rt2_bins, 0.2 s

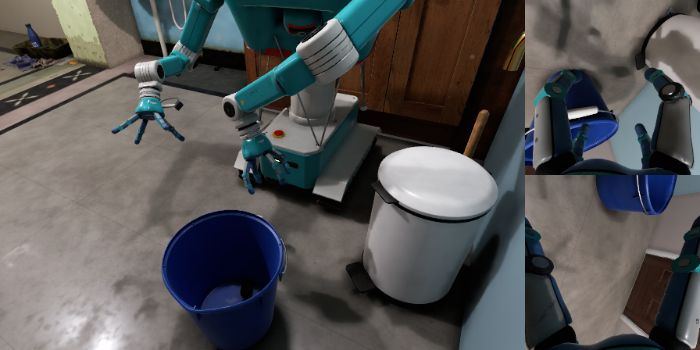R 528 -288 353, 61 36 -70, 79 -36 50, 126, tips 0 -105 99, 104 0 101, 0 103 101, -104 0 101. L 469 83 295, 19 48 -86, -93 37 0, 110, tips 0 63 123, 61 0 123, 0 -60 123, -60 0 123. Camera 1060 454 871, -65 -43 -62, -51 86 -7

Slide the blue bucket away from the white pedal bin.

0 128 128 128 128 128 128 0 128 128 128 128 128 128 128 128 128 128 128 128 147 119 127 114 106 122 93 128 123 129 120 128 128 128 136 128 136 128 128
